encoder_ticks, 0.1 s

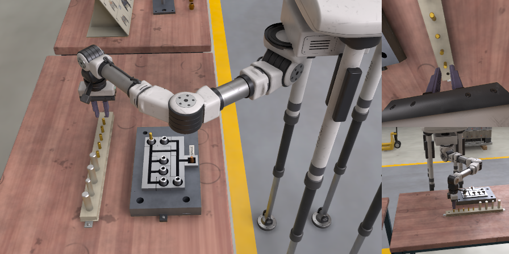R joints -38 90 87 86 -90 -93 45, 812 -47 923, 0 0 -100, 100 -5 0, 22. Torso joints 641. Base. Camera 582 1038 1895, -4 -71 -70, -100 7 -1
1611,3077,3036,3028,1022,991,2558,22,641,0,0,2048

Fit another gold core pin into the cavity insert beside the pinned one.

1612,3061,3046,3026,1037,1001,2560,22,641,0,0,2048
